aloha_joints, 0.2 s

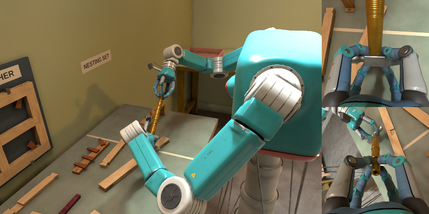R joints 43 36 -30 105 86 -78 147, 443 -73 1033, -1 73 -68, -3 -68 -73, 15, tips 0 -14 123, 14 0 122, 0 15 123, -14 0 123. L joints 29 34 -36 99 -107 65 -92, 440 97 882, 10 -69 -72, -70 -56 44, 28, tips 0 21 122, 21 0 121, 0 -21 121, -21 0 121. Torso joints 509. Base. Camera 70 853 1482, 34 -83 -45, -93 -36 -4
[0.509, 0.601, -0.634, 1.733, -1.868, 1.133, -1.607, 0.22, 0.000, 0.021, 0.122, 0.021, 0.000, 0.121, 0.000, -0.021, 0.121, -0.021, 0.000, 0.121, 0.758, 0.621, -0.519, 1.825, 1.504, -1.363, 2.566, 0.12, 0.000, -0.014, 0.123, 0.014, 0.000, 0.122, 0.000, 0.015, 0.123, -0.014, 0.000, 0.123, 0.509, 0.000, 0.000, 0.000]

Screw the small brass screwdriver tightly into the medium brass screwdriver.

[0.506, 0.604, -0.630, 1.735, -1.861, 1.130, -1.613, 0.10, 0.002, -0.006, 0.105, -0.018, 0.008, 0.088, 0.010, 0.009, 0.101, 0.010, 0.010, 0.099, 0.760, 0.630, -0.525, 1.826, 1.514, -1.351, 2.136, 0.20, 0.000, -0.019, 0.123, 0.020, 0.000, 0.122, 0.000, 0.020, 0.123, -0.020, 0.000, 0.122, 0.509, 0.000, 0.000, 0.000]
